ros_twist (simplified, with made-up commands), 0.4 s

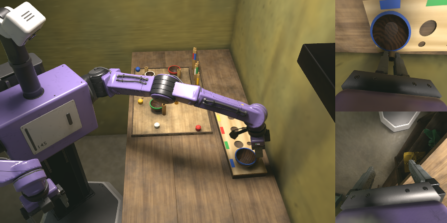R 355 -161 182, 0 0 -100, 0 100 0, 94. L 636 582 95, 21 16 -96, -62 78 0, 19. Base. Camera 930 -194 1058, -52 49 -70, 68 73 0

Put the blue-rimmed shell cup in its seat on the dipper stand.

right_twist: {linear: {x: 0.000, y: 0.000, z: 0.000}, angular: {x: 0.00, y: 0.00, z: 0.00}}
right_gripper: {position: 0.094}
left_twist: {linear: {x: 0.001, y: 0.000, z: -0.001}, angular: {x: 0.00, y: 0.00, z: 0.00}}
left_gripper: {position: 0.042}
cmd_vel: {linear: {x: 0.000, y: 0.000}, angular: {z: 0.000}}
